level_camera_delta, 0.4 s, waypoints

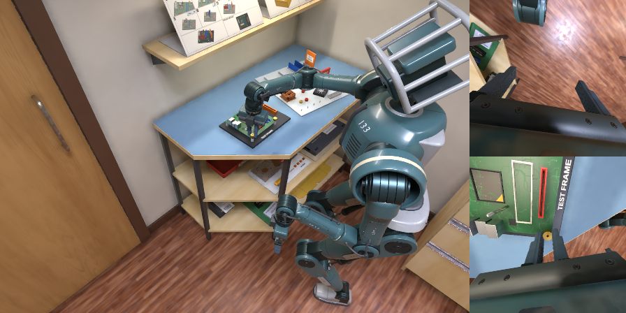R 62 838 917, 0 100 0, 91 0 -41, 17. L 158 1027 540, 0 100 0, -31 0 -95, 110. Base. Camera 1697, -1 73 68, 100 2 0

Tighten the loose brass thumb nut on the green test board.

R500500501500449500515 L500500500
